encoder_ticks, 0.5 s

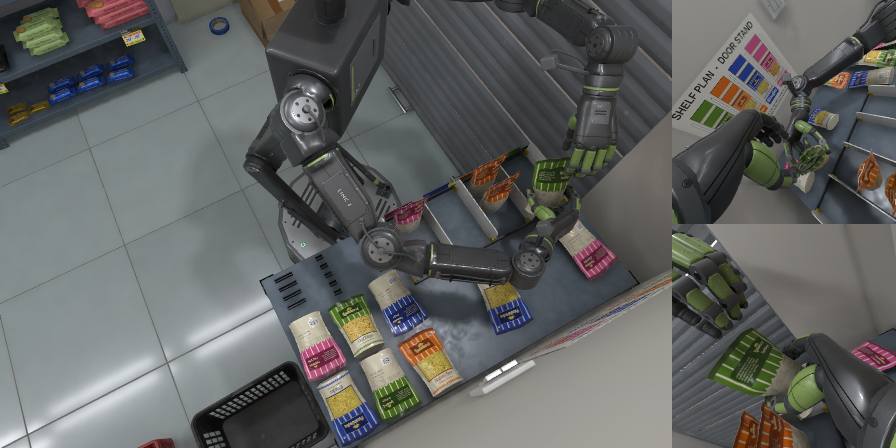R joints 61 29 -52 55 131 -64 -1, 587 -76 193, -44 85 -28, 89 46 1, 60, tips 14 9 125, 24 84 126, 7 84 126, -10 41 65, -21 39 58. L joints 96 10 -72 60 100 -69 -23, 581 -60 312, 6 -8 -99, -32 94 -10, 48, tips 15 -15 124, 21 -78 126, 4 -78 126, -13 -79 122, -28 -81 109. Torso joints 460. Base. Camera 388 -696 1170, -20 33 -92, 91 42 -4
2745,2380,1452,2673,3543,1318,2033,60,14,9,125,24,84,126,7,84,126,-10,41,65,-21,39,58,3145,2167,1228,2726,3187,1261,1791,48,15,-15,124,21,-78,126,4,-78,126,-13,-79,122,-28,-81,109,460,0,0,2048

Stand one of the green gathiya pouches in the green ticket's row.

2745,2380,1452,2673,3543,1318,2033,59,15,10,125,24,84,126,7,84,126,-10,40,65,-21,39,58,3073,2237,1231,2838,3160,1356,1810,61,15,-8,124,21,-85,126,4,-85,126,-13,-86,122,-27,-88,109,460,0,0,2048
